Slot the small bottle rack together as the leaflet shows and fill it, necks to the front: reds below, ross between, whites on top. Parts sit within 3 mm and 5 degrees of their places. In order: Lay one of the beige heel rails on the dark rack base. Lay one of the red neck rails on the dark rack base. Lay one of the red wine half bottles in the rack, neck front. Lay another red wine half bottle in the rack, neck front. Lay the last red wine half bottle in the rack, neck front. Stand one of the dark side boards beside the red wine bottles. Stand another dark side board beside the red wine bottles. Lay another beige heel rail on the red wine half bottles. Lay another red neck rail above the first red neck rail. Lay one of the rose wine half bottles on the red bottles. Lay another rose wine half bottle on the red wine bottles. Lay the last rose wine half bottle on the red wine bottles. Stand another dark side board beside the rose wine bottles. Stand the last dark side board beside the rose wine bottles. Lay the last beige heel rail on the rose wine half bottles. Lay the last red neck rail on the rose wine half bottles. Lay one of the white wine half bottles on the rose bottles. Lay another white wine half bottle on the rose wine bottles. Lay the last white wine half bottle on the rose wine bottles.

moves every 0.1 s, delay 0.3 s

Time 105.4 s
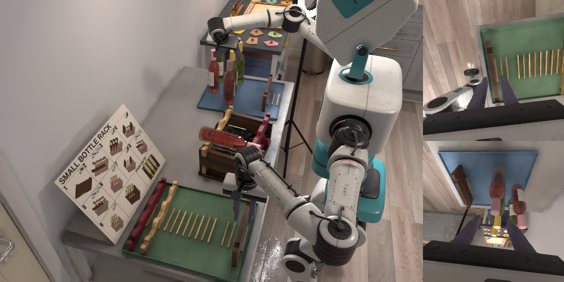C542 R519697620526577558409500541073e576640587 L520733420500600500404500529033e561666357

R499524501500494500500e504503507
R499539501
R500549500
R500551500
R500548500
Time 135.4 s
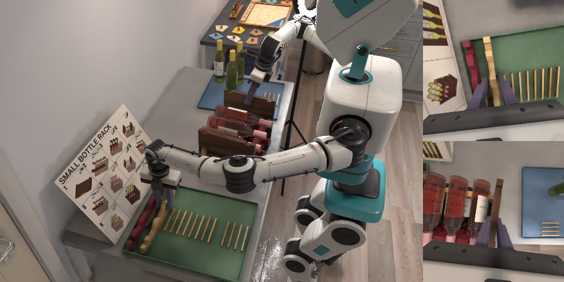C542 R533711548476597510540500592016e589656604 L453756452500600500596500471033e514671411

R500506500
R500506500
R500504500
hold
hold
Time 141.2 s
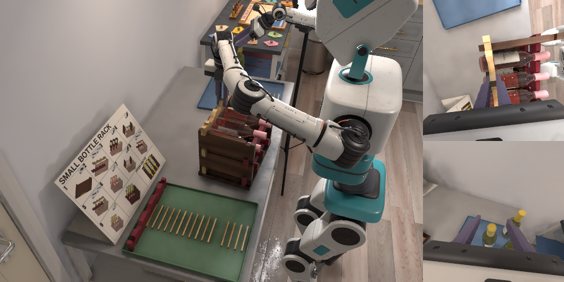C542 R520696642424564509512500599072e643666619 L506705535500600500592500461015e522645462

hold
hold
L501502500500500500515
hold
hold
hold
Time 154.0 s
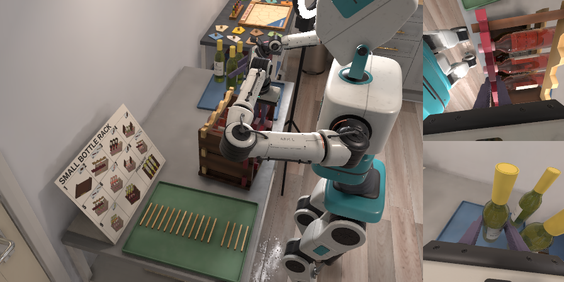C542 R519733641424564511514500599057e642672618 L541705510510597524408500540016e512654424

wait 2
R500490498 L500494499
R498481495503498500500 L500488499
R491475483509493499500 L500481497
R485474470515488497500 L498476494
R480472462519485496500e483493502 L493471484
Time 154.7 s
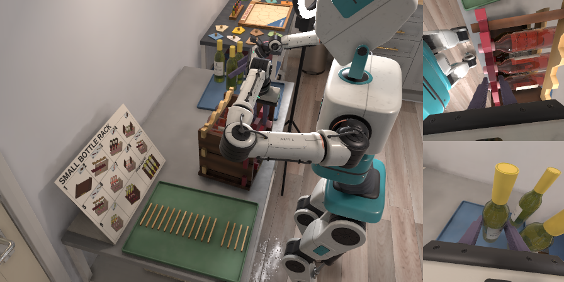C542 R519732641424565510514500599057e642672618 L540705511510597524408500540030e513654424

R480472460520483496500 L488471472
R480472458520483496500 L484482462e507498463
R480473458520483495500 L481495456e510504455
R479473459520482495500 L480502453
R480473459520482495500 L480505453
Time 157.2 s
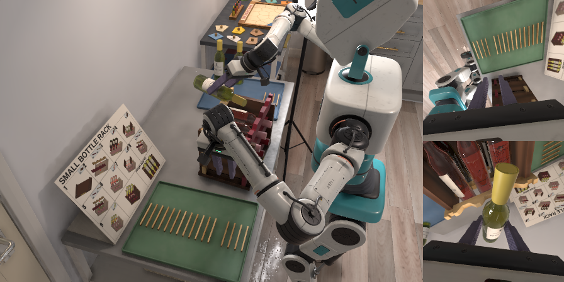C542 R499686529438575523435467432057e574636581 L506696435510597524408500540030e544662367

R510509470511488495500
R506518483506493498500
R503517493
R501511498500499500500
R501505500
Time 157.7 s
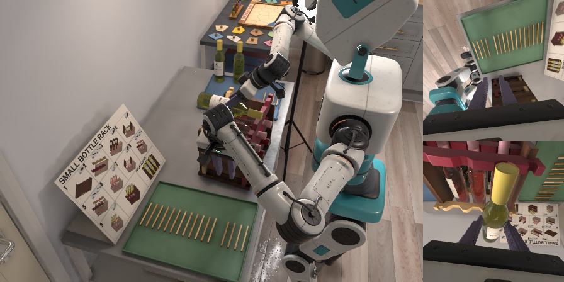C542 R506688506441577526458498409057e567631561 L506696435510597524408500540030e544662367

hold
hold
R500500500
R500502500501500501500
R500505500
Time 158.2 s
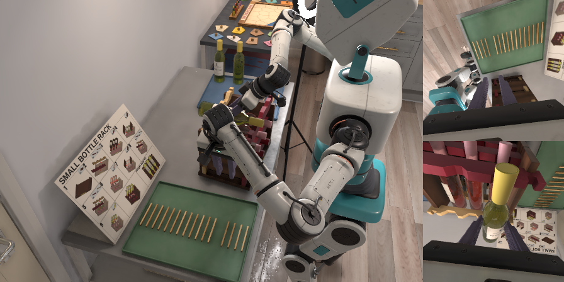C542 R507694504441577525460500408057e565634559 L506696435510597524408500540030e544662367

R500506499
R501507499
R501506500
R501505500
R500506500500500500510
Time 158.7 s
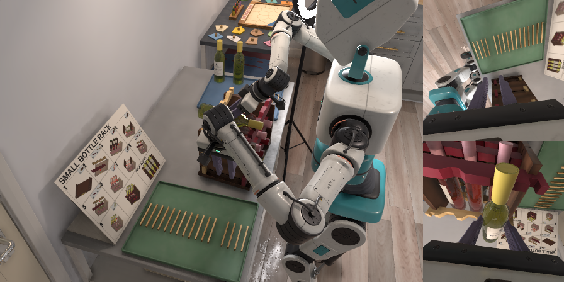C542 R507697504441576526460500408057e565635559 L506696435510597524408500540030e544662367

R500504500500500500505
hold
hold
hold
hold
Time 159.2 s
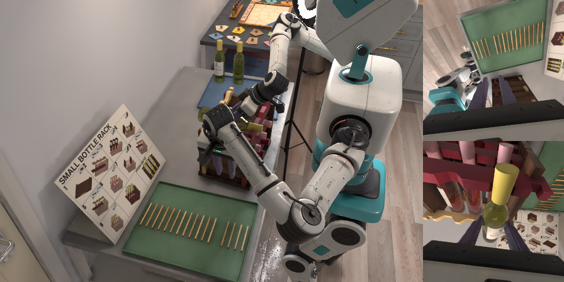C542 R507700504441577525460500408065e564636559 L506696435510597524408500540030e544662367

hold
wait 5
R499495501
R497488502
R494478503
R492471507500501500500
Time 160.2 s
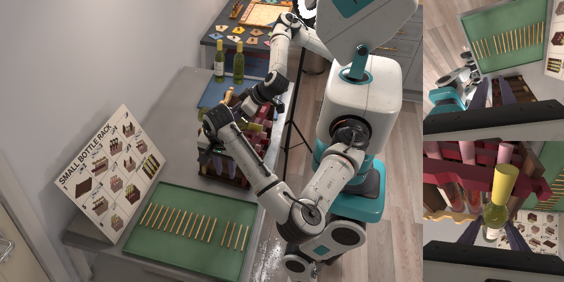C542 R507701504441576526460500408062e564636559 L506696435510597524408500540030e544662367

R494470521500504499500
R498472536499507499510
R504483548499510498500
R509494554500512498500
R510499556500513498500
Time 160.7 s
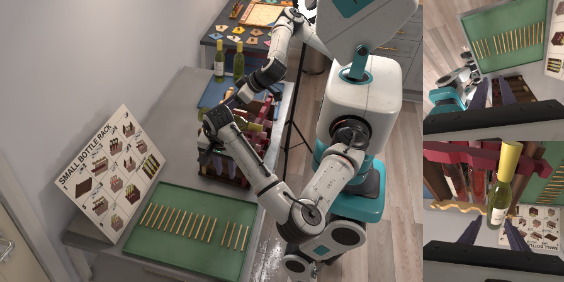C542 R504689509442577527458500409062e567631562 L506696435510597524408500540030e544662367

R511499556500514498500
R511499557500514498500
R511499556501514498500
R511499556501513499500
R511499556501513499500
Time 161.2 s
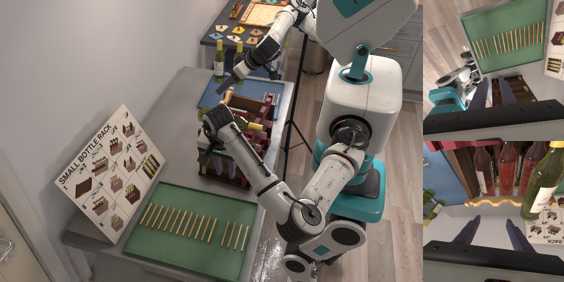C542 R508684535451579536441500419072e575630579 L506696435510597524408500540030e544662366

R511499556501514499500
R510500556502514499500
R510500556502514500500e519502517
R510501556502514500500
R510501556503514500500
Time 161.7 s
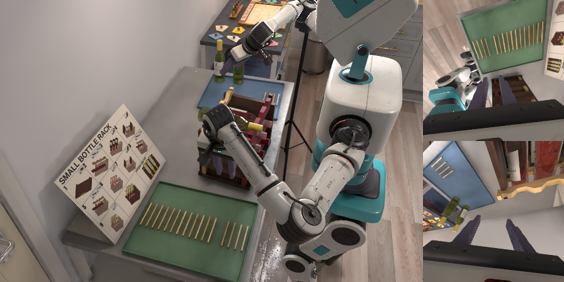C542 R515683569465580549421503439072e586632594 L506696435510597524408500540030e544662366

R510502556503513500500
R510502555503513501500
R510502555504514501500
R510502555504514501500
R509502555504513501500
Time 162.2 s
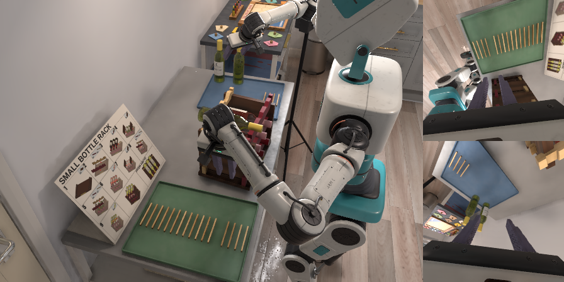C542 R520684600479578559408505462072e596635603 L506696435510597524408500540030e544662367

R509502556505513502500
R510503556505513502500
R510503555505513502500
R509502554506513502500
R508504553506512502500
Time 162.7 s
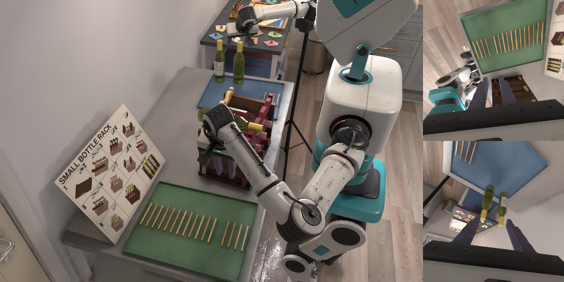C542 R526685631494573568401504487072e602640607 L506696435510597524408500540030e544662367

R507507549506511502500
R506515535505508502500
R503522520503504501500e496509501
R500520509e497507501
R499513503e500504501
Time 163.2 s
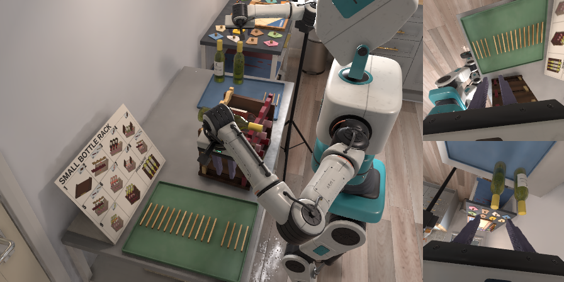C542 R532688661510566574401501512072e600644608 L506696435510597524408500540030e544662367

R500507500
hold
hold
R499500500500501500500
hold
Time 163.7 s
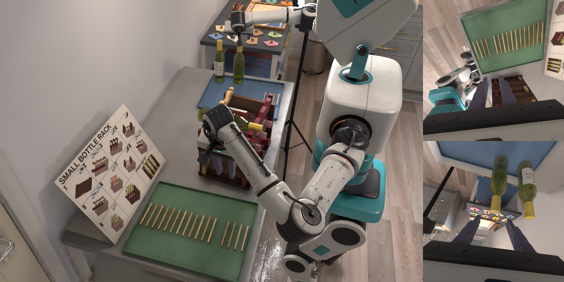C542 R533696666512564575401500516072e599648609 L506696435510597524408500540030e544662367

hold
R500507500
R500516500500501500500
R500529500
R500540500
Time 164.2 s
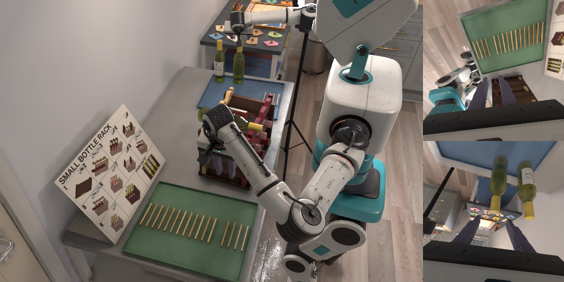C542 R533696666513564575401500517072e599648609 L506696435510597524408500540030e544662367

R501547500
R500548500
R499546500
R500542500
R500535499
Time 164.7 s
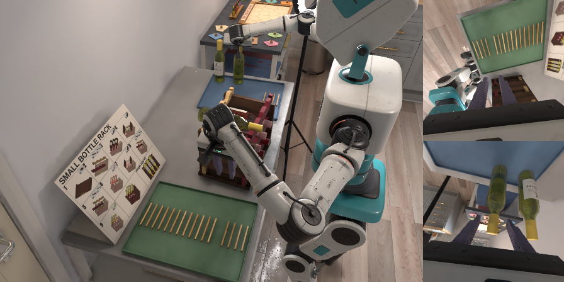C542 R533714666514564575402500518072e597655609 L506696435510597524408500540030e544662367

R500527499
R500518500
R500512500
R500506500
hold
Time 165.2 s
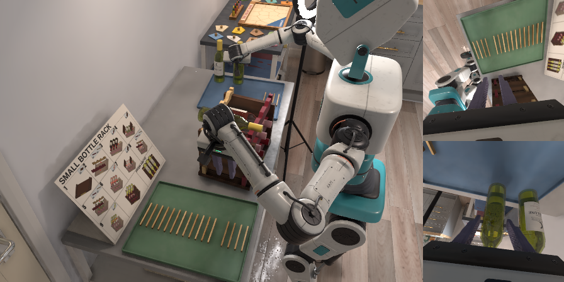C542 R533735666514564575402500518072e593665608 L506696435510597524408500540030e544662367

hold
R500500500500500500460
R500500500500500500460
R500500500500500500460
hold
R500500500500500500460
R500500500500500500490
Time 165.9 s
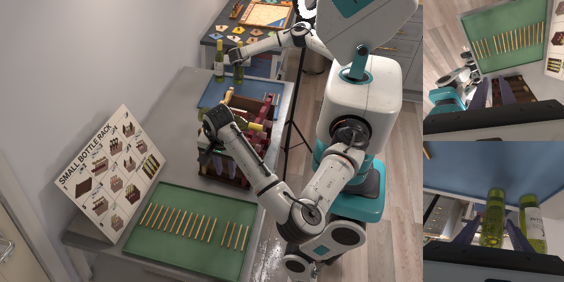C542 R533738666513564575402500517072e593666607 L506696435510597524408500540030e544662367

R500498500500500500490
R500494500500500500490
R500489500
R499484500
R500486499
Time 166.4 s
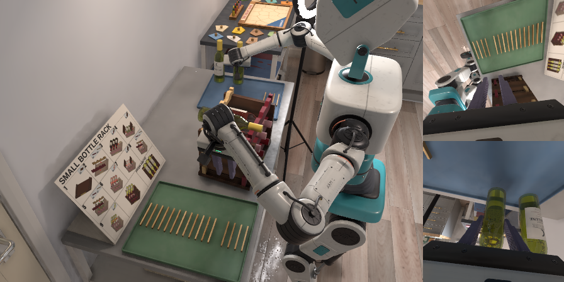C542 R533738666513565575401500517057e593666608 L506696435510597524408500540030e544662367

R500491499
hold
hold
hold
R500498499501500500500
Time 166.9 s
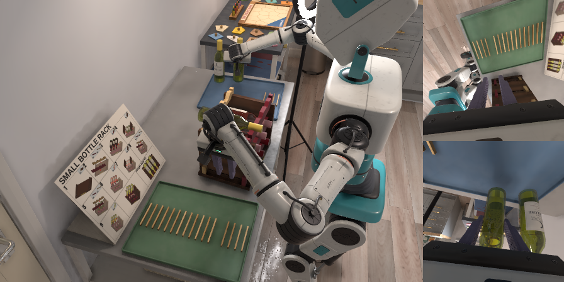C542 R533733666513565575402500517057e594664608 L506696435510597524408500540030e544662367

hold
hold
R500490499
R499482495500501502500
R498477481499504510500
R496476465498506517500
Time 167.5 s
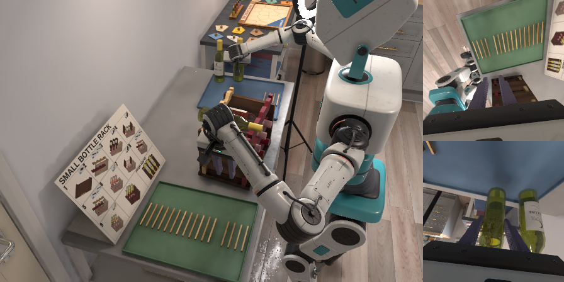C542 R533733666513564575402500517057e594664608 L506696435510597524408500540030e544662367

R496475456496508520500
R496475453495510521500
R495475452494511522500
R494475452494511522500e508489502
R495476452493511521500e506490501
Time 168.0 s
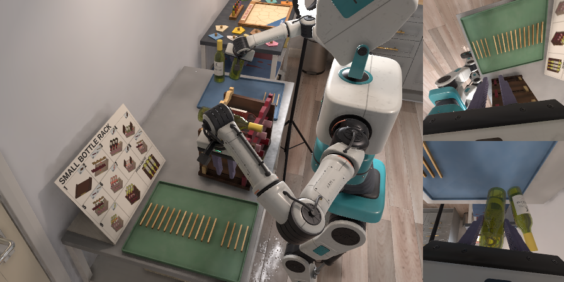C542 R531721651503570571407476528057e601658611 L506696435510597524408500540030e544662367

R495475451492511521500e505493501
R495476450491511521500e503493500
R495477450490511520500e498493498
R494478450490512519500e495494497
R494479449489512519500e493494496
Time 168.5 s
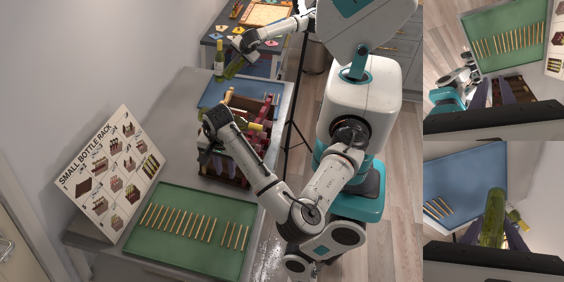C542 R528709625486577563432447550057e606653613 L506696435510597524408500540030e544662367

R494480448488512518500e489495494
R494480447487512518500e488493493
R493483447487512517500
R493484447487511517500
R493485446486511516500
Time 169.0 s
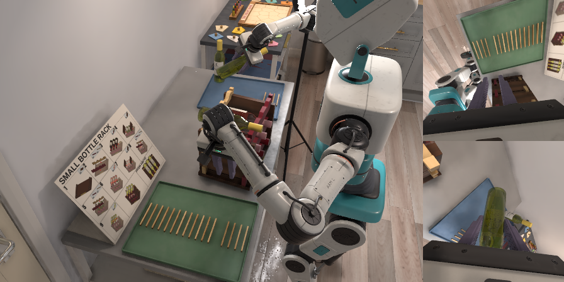C542 R525698597471581552467441574057e603650611 L506696435510597524408500540030e544662367

R494486446485511515500
R493488446485511514500e481488484
R493490446485511514500e482483482
R493490446484511513500e481488481
R494491445483511512500e478495479
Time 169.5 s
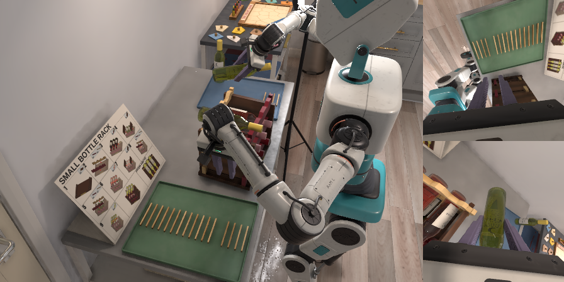C542 R521690568456581538502458591057e593647605 L506696435510597524408500540030e544662367

R493491446483511512500e477498478
R493492447484510512500e478498477
R494496449484509510500e479501477
R495501455485509509500e481504478
R497511469489506506500e487508487
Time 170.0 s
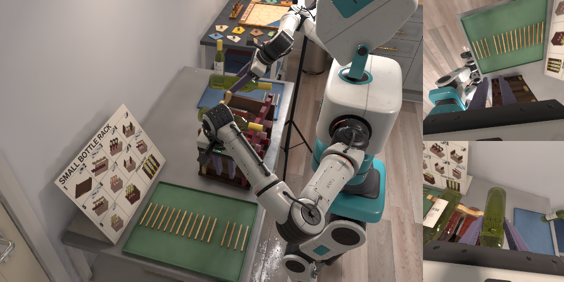C542 R517686539443579525529490595057e581642594 L506696435510597524408500540030e544662367

R498519483494503503500
R500517494497501502500
R501511498
R501505500
hold
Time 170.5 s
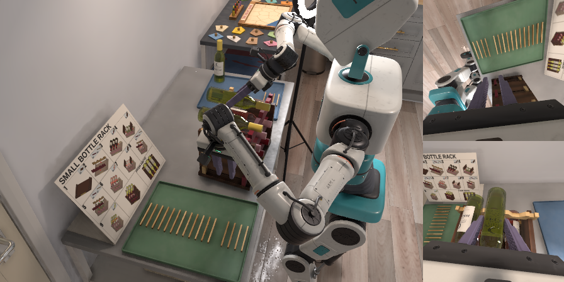C542 R514692521437576516539513591057e572646584 L506696435510597524408500540030e544662367

hold
hold
R500500500
R500503500
R500505500500500501500
R501506500
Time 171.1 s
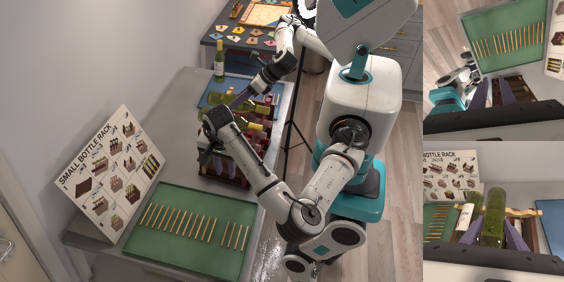C542 R514694521437576516539514591057e571648584 L506696435510597524408500540030e544662367

R501506500
R500505500
R500505499
R500506500500500500510
R501503500500500500505
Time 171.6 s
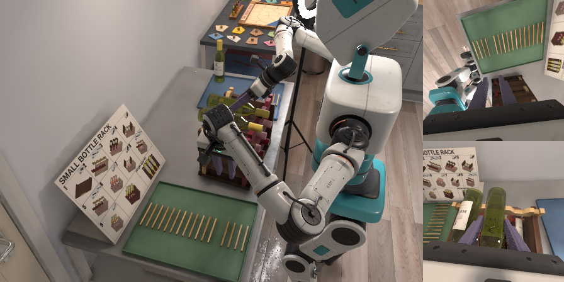C542 R514698521436575516539514591057e571650584 L506696435510597524408500540030e544662367

R501500500
hold
hold
hold
hold
